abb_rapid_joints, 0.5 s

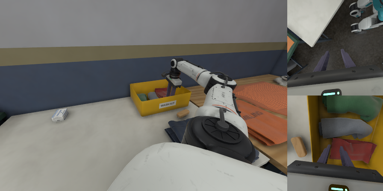R joints 92 104 -84 59 84 -89 -84, 215 -801 67, 9 -11 -99, 63 -77 14, 40. L joints 97 72 -58 118 109 -112 -39, 365 315 222, 15 -10 -98, -99 -1 -15, 51. Torso joints 284. Base. Head -66 29. Camera 107 -83 461, 36 -80 -48, -91 -41 0
T_ROB_R: MoveAbsJ [92.1,103.8,-83.6,59.1,84.3,-88.8,-84.3], vmax, fine, tool0;
T_ROB_R: g_MoveTo 39.8;
T_ROB_L: MoveAbsJ [96.8,71.9,-58.5,118.0,108.5,-111.8,-38.7], vmax, fine, tool0;
T_ROB_L: g_MoveTo 50.8;
Set_torso [284.2];
Set_base [0.0,0.0,0.0];
Set_head [-65.9,28.6];

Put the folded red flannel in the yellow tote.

T_ROB_R: MoveAbsJ [91.8,104.8,-86.2,59.4,85.8,-86.0,-85.3], vmax, fine, tool0;
T_ROB_R: g_MoveTo 42.8;
T_ROB_L: MoveAbsJ [96.7,72.0,-58.5,118.1,108.5,-111.8,-38.7], vmax, fine, tool0;
